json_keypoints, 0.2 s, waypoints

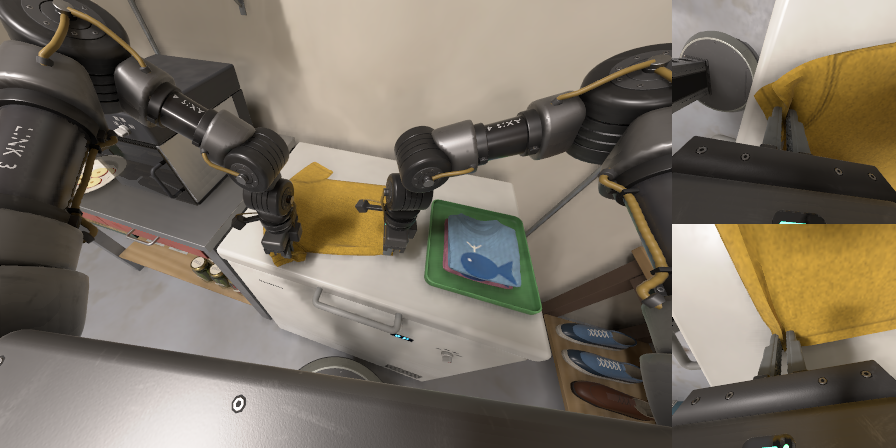R 454 -87 14, 1 1 -100, 100 -4 1, 9. L 411 173 14, 0 0 -100, 100 -3 0, 8. Base. Camera 123 10 523, 61 8 -79, 13 -99 0
{"right": {"points": [452.8, -87.7, 134.2, 439.1, -86.5, 14.2, 468.1, -87.5, 14.3]}, "left": {"points": [411.1, 172.8, 134.4, 425.4, 172.2, 14.4, 397.1, 173.1, 14.3]}, "base": [0.0, 0.0, 0.000]}

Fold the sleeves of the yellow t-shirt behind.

{"right": {"points": [456.2, -88.2, 131.1, 443.8, -87.1, 11.0, 469.9, -88.1, 11.2]}, "left": {"points": [414.2, 173.0, 131.2, 427.1, 172.6, 11.2, 401.7, 173.4, 11.2]}, "base": [-0.1, 0.0, 0.000]}
